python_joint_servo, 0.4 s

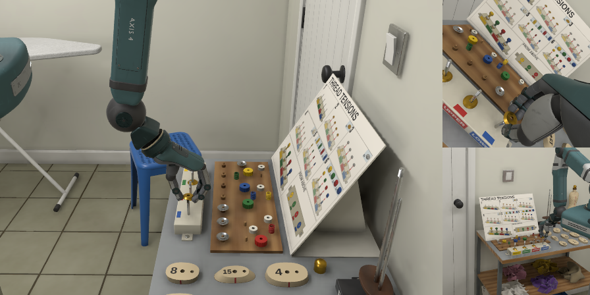R joints 10 59 132 -47 0, 453 -56 84, 0 0 -100, 98 -18 0, 19, tips 14 30 124, 21 65 126, 4 62 125. Torso joints 819. Camera 329 -836 615, 22 86 -46, 97 -25 0
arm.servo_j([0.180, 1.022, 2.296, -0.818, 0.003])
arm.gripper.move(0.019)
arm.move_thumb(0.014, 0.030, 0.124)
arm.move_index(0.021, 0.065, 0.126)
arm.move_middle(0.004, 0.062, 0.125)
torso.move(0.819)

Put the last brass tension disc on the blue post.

arm.servo_j([0.179, 1.034, 2.289, -0.824, 0.004])
arm.gripper.move(0.004)
arm.move_thumb(0.015, 0.036, 0.123)
arm.move_index(0.021, 0.060, 0.124)
arm.move_middle(0.004, 0.061, 0.124)
